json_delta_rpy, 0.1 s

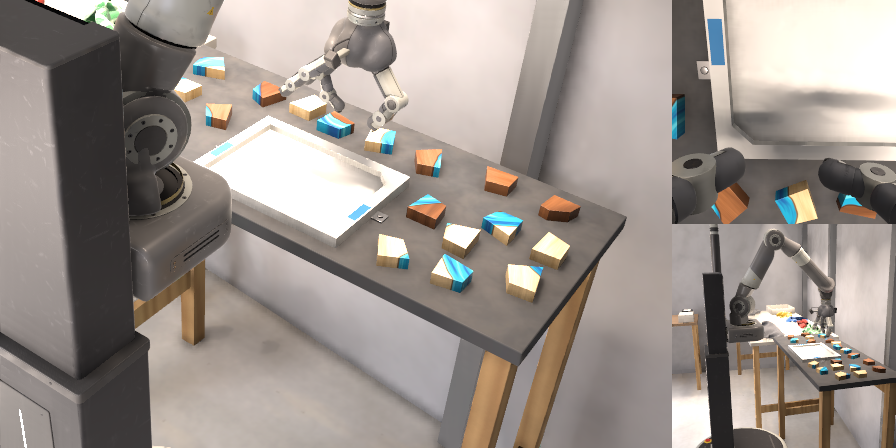R 533 -48 135, 0 0 -100, 5 100 0, 50, tips 0 -39 164, 30 125 157, 0 34 160, -30 125 157. Base. Camera -679 -729 926, 70 40 -59, 55 -83 9

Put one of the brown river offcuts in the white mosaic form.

{"arm": {"position": {"x": 8.9, "y": 18.5, "z": -4.6}, "grip": 0.25, "thumb": {"thumb_x": 0.0, "thumb_y": -1.8, "thumb_z": 0.6}, "middle": {"middle_x": 0.0, "middle_y": 1.7, "middle_z": 0.6}}}
